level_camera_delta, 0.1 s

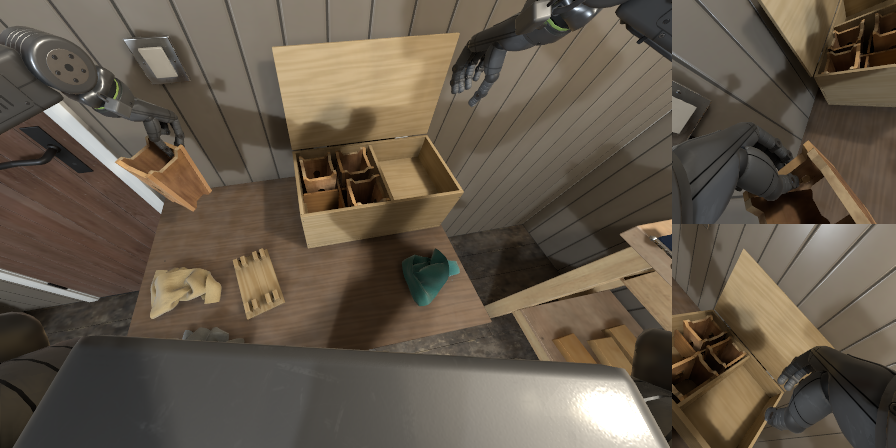R 230 210 409, 0 100 0, -35 0 94, 30, tips 13 18 104, 17 61 105, 4 61 105, -11 61 102, -23 63 92. L -361 333 409, -9 98 -17, -38 -19 -90, 4, tips 13 -28 105, 21 -44 105, 6 -45 105, -8 -36 47, -18 -35 43. Base. Head 3 57. Camera 612, 0 84 54, 100 0 0

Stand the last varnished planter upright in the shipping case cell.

R500500500500500500499t500500500m500500500r500500500l499500500 L542484490497515501496t502481493i498509496m499506497r500501500l500500500 B500500500
